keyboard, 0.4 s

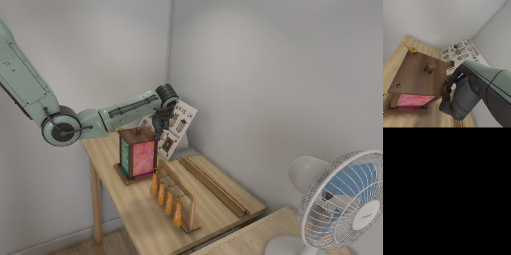R -100 468 967, -1 100 4, -13 -4 99, 8, tips 23 38 128, 24 75 130, 8 54 75, -13 52 68. Base. Camera 660, 4 39 92, 99 -10 0

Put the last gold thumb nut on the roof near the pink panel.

> s1 e28 x8
